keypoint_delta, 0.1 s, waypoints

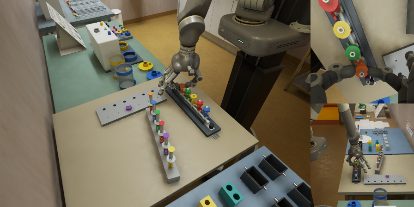R 102 519 627, -4 100 -2, -100 -4 -5, 21, tips 0 -25 157, 30 100 175, 0 20 159, -30 95 176. Base. Camera 599, -3 70 71, 100 4 0

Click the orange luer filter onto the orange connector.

R499500500508500501496500500t500496500i500500500m500504500r500501499 B500500500
